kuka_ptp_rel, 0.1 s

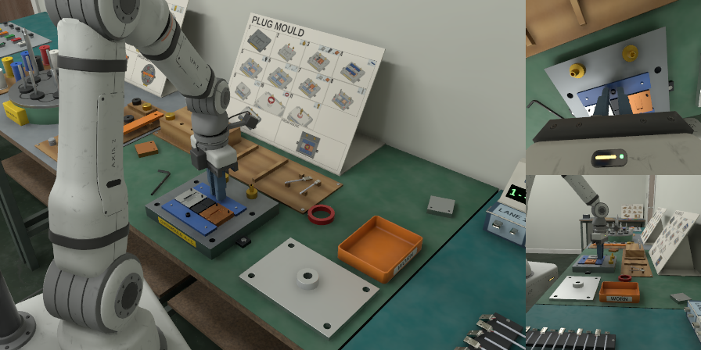R joints -36 14 126 0 40 -145, 382 234 50, 0 0 -100, 2 -100 0, 15. Torso joints 365. Camera -23 -626 729, 43 71 -56, 84 -54 -4

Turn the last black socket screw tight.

PTP_REL {A1 0.01, A2 0.05, A3 -0.03, A4 0.00, A5 -0.01, A6 -0.45}
